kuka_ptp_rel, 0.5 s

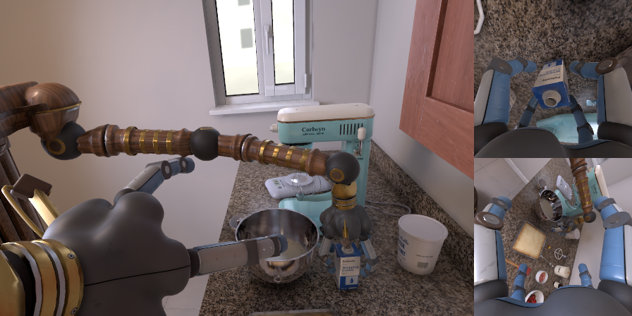R joints 59 67 -43 107 111 -93 49, 641 -253 1356, 18 81 -56, 98 -9 18, 195, tips 0 -110 179, 109 0 179, 0 109 179, -109 0 179. L joints 12 83 -85 42 -101 83 -117, 936 121 1001, 10 -1 -100, -83 -55 -8, 94, tips 0 57 179, 57 0 179, 0 -57 179, -57 0 179. Torso joints 383. Camera 753 -508 1586, -15 91 -38, 99 12 -10

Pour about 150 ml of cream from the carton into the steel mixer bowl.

L: PTP_REL {A1 -0.11, A2 -0.35, A3 -0.16, A4 -0.28, A5 -0.10, A6 -0.42, A7 -0.12}
L: GRIP(92.9)
L: SET_thumb({thumb_x 0.0, thumb_y -2.5, thumb_z 0.0})
L: SET_index({index_x -2.9, index_y 0.0, index_z -0.3})
L: SET_middle({middle_x 0.0, middle_y 2.9, middle_z -0.3})
L: SET_ring({ring_x 2.9, ring_y 0.0, ring_z -0.3})
